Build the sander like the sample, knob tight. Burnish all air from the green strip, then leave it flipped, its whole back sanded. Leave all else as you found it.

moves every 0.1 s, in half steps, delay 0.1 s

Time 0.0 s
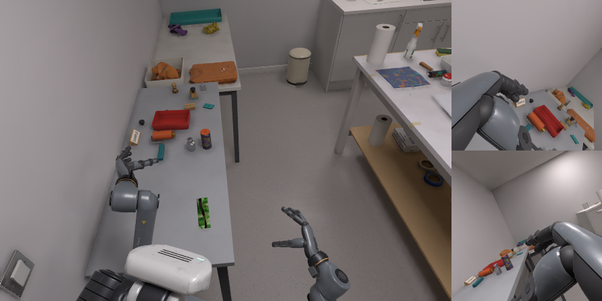C544 R537709379417525550538460583096t517487622i529606624m506607625r482607621e577710248 L419667429543532584589500454096t517513622i529394624m506393625r482393621e412733337

hold
R500494500 L500494500
R500482500e500484500 L500482500e500484500
R500466500e498466501 L500468500e499466498
R499454498e500456500 L499454498e501456502
R499450498e504454499 L499448498e501454510
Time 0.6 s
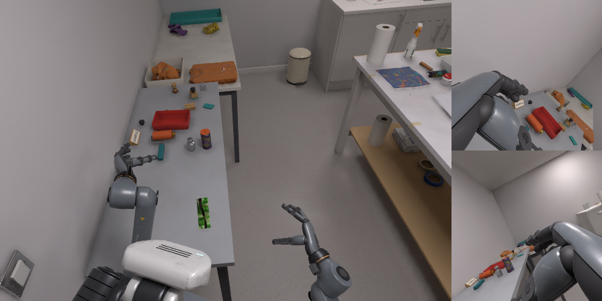C544 R537702379417525550538460583096t517487622i529606624m506607625r482607621e578704248 L419660429543532584589500454096t517513622i529394624m506393625r482393621e412727338

R500452500e504454501 L500450500e501454510
R501458502e500458500 L501458502e500458500
R500460500e500458500 L500460500e499458498
R499458498e500458500 L499460498e500460500
R499460498e500460500 L499460498e500460500
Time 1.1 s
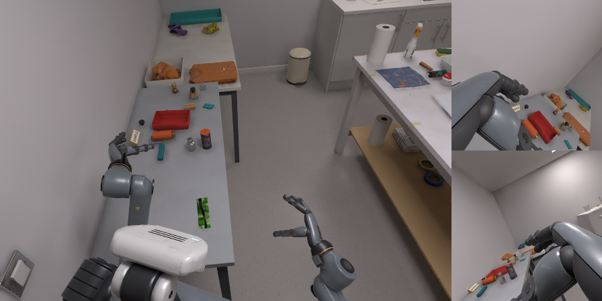C544 R537691379417525550538460583096t517487622i529606624m506607625r482607621e578694248 L419649429543532584589500454096t517513622i529394624m506393625r482393621e412717339

R500468500e496464501 L500466500e500462492
R501482502e494474500 L501480502e499472482
hold
L500500500
hold
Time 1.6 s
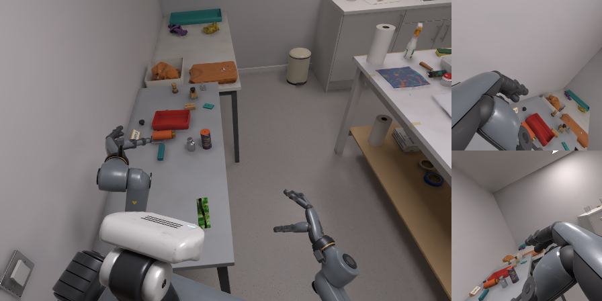C544 R537685379417525550538460583096t517487622i529606624m506607625r482607621e577687248 L419643429543532584589500454096t517513622i529394624m506393625r482393621e412709337

R500498500
hold
B500500498
B500500492
B500500482
B500500471
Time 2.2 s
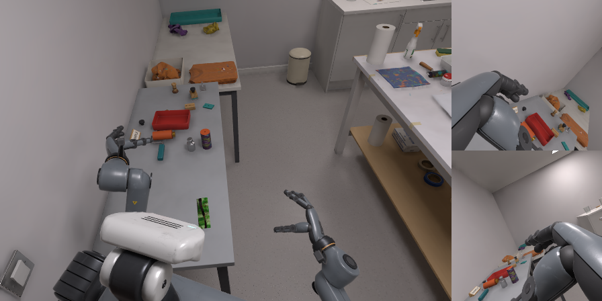C544 R538685379418525551539460583096t517487622i529606624m506607625r482607621e577687247 L420643430544532584589500454096t517513622i529394623m506393625r482393621e413709338

L504498499 B500500462
R503498497 B500500455
L502500499 B500500448
B500500441
L500500500 B500500434
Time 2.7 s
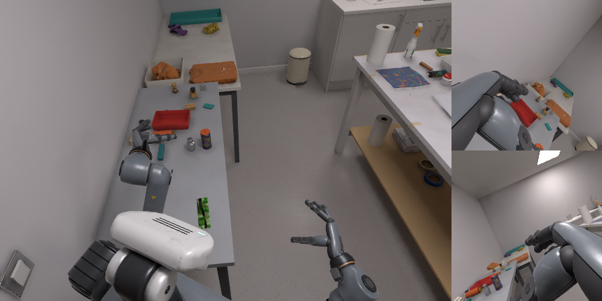C544 R554685366427525564552460575096t517487622i529606624m506607625r482607621e570686227 L447643435557532576580500440096t517513622i529394623m506393625r482393621e425709347

L502498499 B500500429
R501500498 B500500425
B500500421
B500500418
L500500500 B500500417
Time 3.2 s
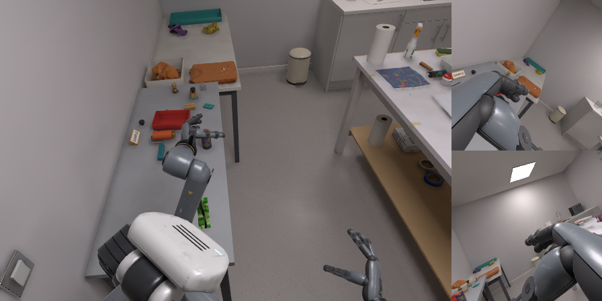C544 R573685342445525579569460560096t517487622i529606624m506607625r482607621e556686206 L486643436574532560563500422096t517513622i529394623m506393625r482393621e442709355

B500500417
R500500500 B500500418
B500500420
B500500423
B500500427
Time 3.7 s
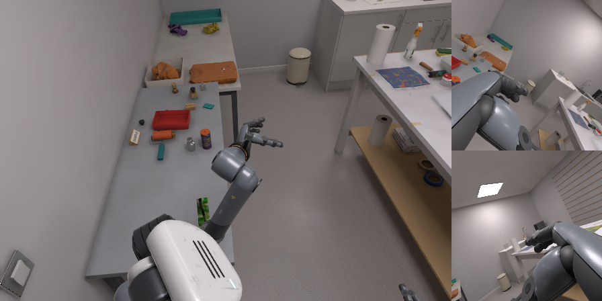C544 R588685307472525592584460537096t517487622i529606624m506607625r482607621e531686182 L534643423588532534536500407096t517513622i529394623m506393625r482393621e467709359

B500500432
L498500501 B500500438
B500500445
B500500453
R499500502 B500500461
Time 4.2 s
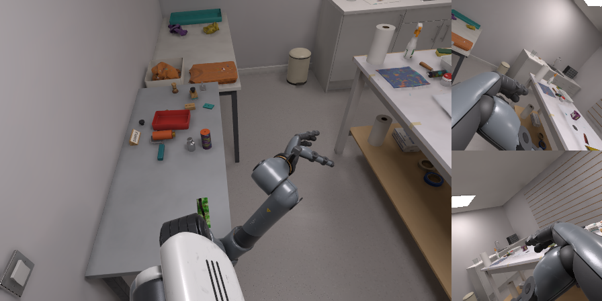C544 R592685276495525597590460515096t517487622i529606623m506607625r482607621e506686170 L568643402594532512512500401096t517513622i529394623m506393625r482393621e487709356

L497500503 B500500470
B500500479
R501498502 B500500488
R501498504 L499500502
hold
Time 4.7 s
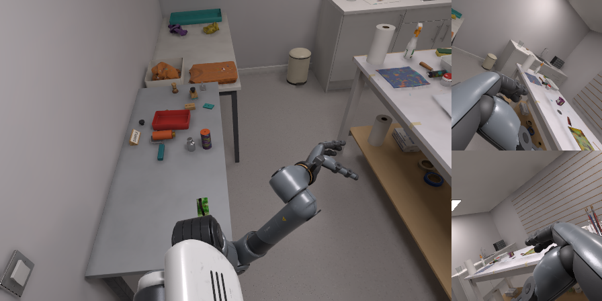C544 R591685263505525597591460506096t517487622i529606624m506607625r482607621e495687166 L580643391595532502502500400096t517513622i529394623m506393625r482393621e495709354

hold
hold
hold
hold
L502502499501502502500
L508506498503506503500
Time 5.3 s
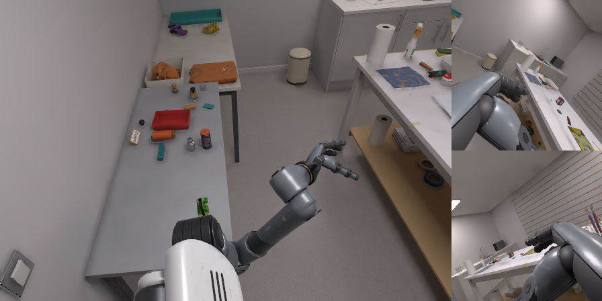C544 R592685264505525597591460506096t517487622i529606624m506607625r482607621e495687166 L580643391595532502502500400096t517513622i529394623m506393625r482393621e495709354

L519514493504512509500
L528526489508518514500
L535536483509526520500e486496524
L540548479512532524500e481492532
L543554474515538527500e480490536
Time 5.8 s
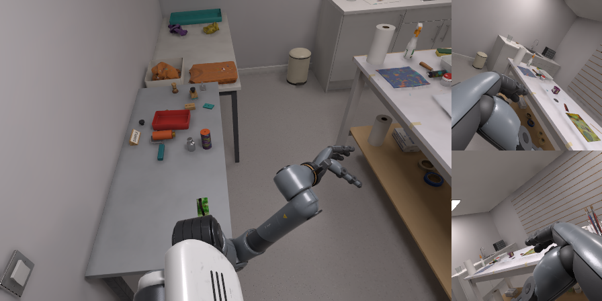C544 R592685264505525597591460506096t517487622i529606624m506607625r482607621e495687166 L585649388590542491488505401096t517513622i529394623m506393625r482393621e494709357

L542564470516546529500e479488539
L537574468514550531500e476486541
L529580468514554531500e472482544
L520584466514558529500e471478547
L509584464511560528500e469476547
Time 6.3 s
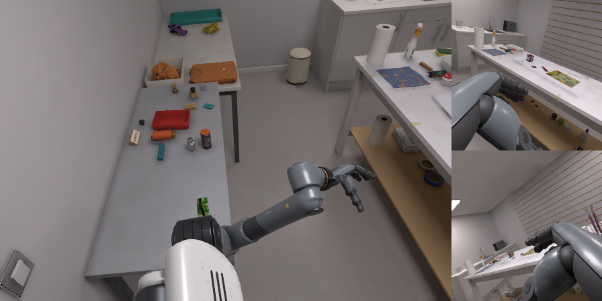C544 R592685264505525597591460506096t517487622i529606624m506607625r482607621e495687166 L595668379566566465446509416096t517513622i529394623m506393625r482393621e487705367

L498582468509560525500e469472549
L488576470503560520500e469470547
L480566472500558515500e470468545
L473556476497554511500e472464542
L468546479494550508500e474462542
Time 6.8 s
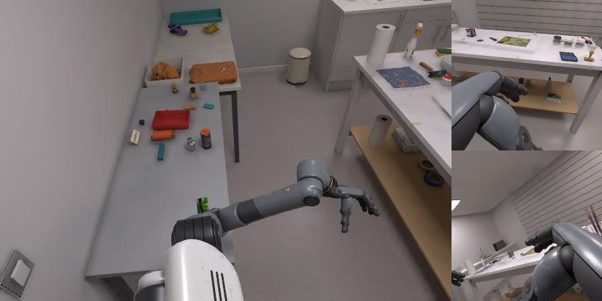C544 R592685264505525597591460506096t517487622i529606624m506607625r482607621e495687166 L592691369521579442407498462096t517513622i529394623m506393625r482393621e478696382

L466534482491544504500e477462537
L465524486488540501500e478464535
L469514492487534497500e481464530
L474508494487528497500e484468525
L476502496488522495500e487470522
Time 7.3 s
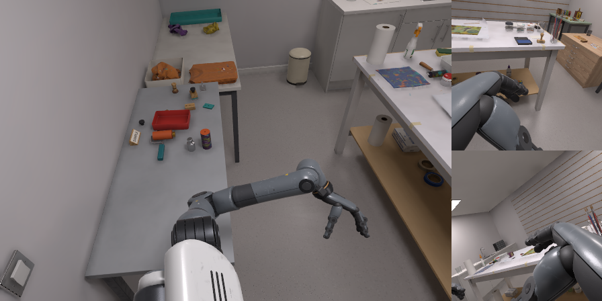C544 R592685264505525597591460506096t517487622i529606624m506607625r482607621e495687166 L583698365498574433400495497096t517513622i529394623m506393625r482393621e473688389

L481498497488518495500e488474518
L485496498491514496500e493480514
L489496499493508496500e494486510
L494498500495504497500e495490505
L498498501
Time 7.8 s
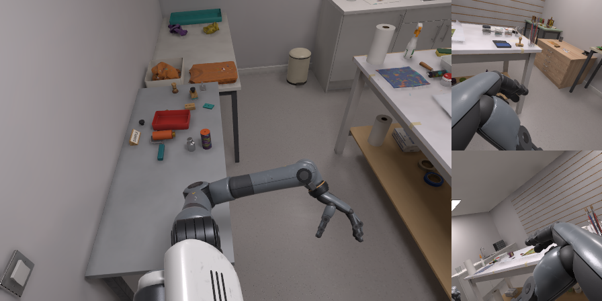C544 R591685264505525597591460506096t517487622i529606624m506607625r482607621e495687166 L578698364491568427401499512096t517513622i529394623m506393625r482393621e470682394

hold
hold
hold
R501500498
R510500491500504500500
R526500481498512501500
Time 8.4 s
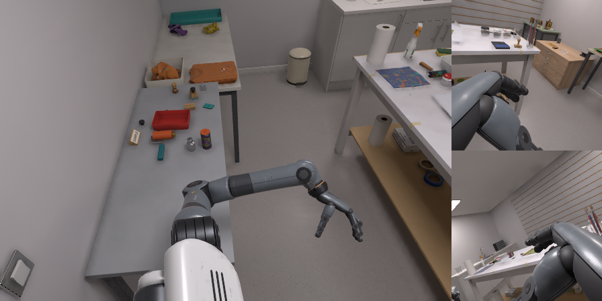C544 R592685264505525597591460505096t517487622i529606624m506607625r482607621e495686166 L578698364491567426401500513096t517513622i529394623m506393625r482393621e470681394

R541502467494518500500e503498497
R555504450492524500500e505494495
R566506437490528503500
R572512426487532507500
R571520415484534510500
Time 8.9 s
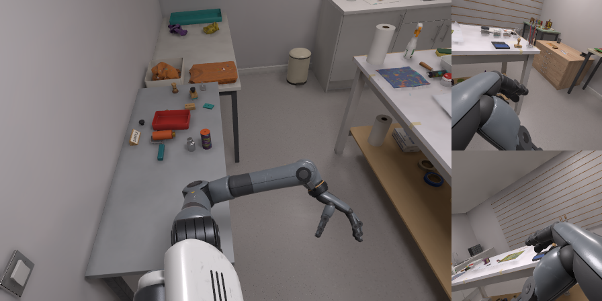C544 R606686251524532592591461490096t517487622i529606623m506607625r482607621e496686166 L578698364491567426401500513096t517513622i529394623m506393625r482393621e470681394

R567528408481532515500e503498497
R558536406478528520500e502500499
R541544413477520524500e504498499
R528546418477514529500e504498499
R511546431477504531500e506498498
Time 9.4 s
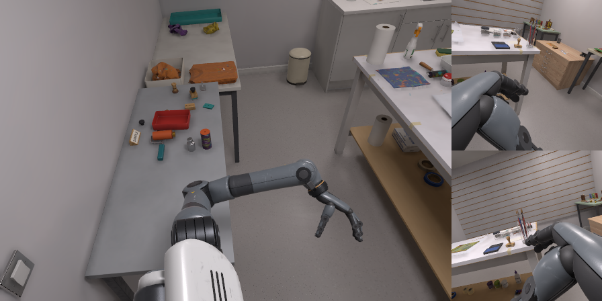C544 R623698224536556575593476473096t517487622i529606623m506607625r482607621e498684165 L578698364491567426401500513096t517513622i529394623m506393625r482393621e470681394

R493542448481494532500e504498499
R476534463485484531500e504498499
R463524479489474528500e505496497
R455510493492466523500e507494496
R450498505496462518500e507492496
